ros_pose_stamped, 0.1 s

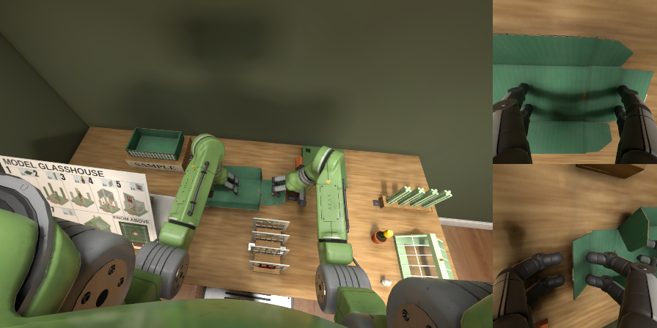R 433 -78 789, -2 37 -93, -6 93 37, 30, tips 18 -23 131, 18 23 131, -18 23 131, -18 -23 131. L 421 164 793, 1 2 -100, -6 100 2, 126, tips 18 73 147, 18 -77 145, -18 -76 146, -18 74 147. Base. Head 8 60. Camera 94 8 1562, 50 7 -87, 14 -99 0
right_pose: {position: {x: 0.4327, y: -0.0781, z: 0.7894}, orientation: {x: 0.033, y: -0.982, z: -0.187, w: 0.005}}
right_gripper: {position: 0.0301}
right_thumb: {thumb_x: 0.0183, thumb_y: -0.0232, thumb_z: 0.1307}
right_index: {index_x: 0.0184, index_y: 0.0230, index_z: 0.1307}
right_middle: {middle_x: -0.0184, middle_y: 0.0228, middle_z: 0.1309}
right_ring: {ring_x: -0.0184, ring_y: -0.0229, ring_z: 0.1308}
left_pose: {position: {x: 0.4214, y: 0.1642, z: 0.7933}, orientation: {x: -0.030, y: 1.000, z: 0.008, w: 0.003}}
left_gripper: {position: 0.1261}
left_thumb: {thumb_x: 0.0181, thumb_y: 0.0729, thumb_z: 0.1474}
left_index: {index_x: 0.0184, index_y: -0.0768, index_z: 0.1452}
left_middle: {middle_x: -0.0184, middle_y: -0.0765, middle_z: 0.1455}
left_ring: {ring_x: -0.0184, ring_y: 0.0741, ring_z: 0.1468}
base: {forward: 0.0000, left: 0.0000, turn_left: 0.000}
head: {pan: 0.140, tilt: 1.048}

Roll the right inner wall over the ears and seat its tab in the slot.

right_pose: {position: {x: 0.4305, y: -0.0596, z: 0.7873}, orientation: {x: 0.031, y: -0.981, z: -0.192, w: 0.006}}
right_gripper: {position: 0.0310}
right_thumb: {thumb_x: 0.0183, thumb_y: -0.0231, thumb_z: 0.1309}
right_index: {index_x: 0.0184, index_y: 0.0233, index_z: 0.1308}
right_middle: {middle_x: -0.0184, middle_y: 0.0231, middle_z: 0.1310}
right_ring: {ring_x: -0.0184, ring_y: -0.0222, ring_z: 0.1310}
left_pose: {position: {x: 0.4170, y: 0.1658, z: 0.7801}, orientation: {x: -0.031, y: 0.999, z: 0.020, w: -0.003}}
left_gripper: {position: 0.1186}
left_thumb: {thumb_x: 0.0181, thumb_y: 0.0727, thumb_z: 0.1470}
left_index: {index_x: 0.0184, index_y: -0.0713, index_z: 0.1482}
left_middle: {middle_x: -0.0184, middle_y: -0.0721, middle_z: 0.1475}
left_ring: {ring_x: -0.0184, ring_y: 0.0733, ring_z: 0.1470}
base: {forward: 0.0001, left: 0.0000, turn_left: 0.000}
head: {pan: 0.139, tilt: 1.045}
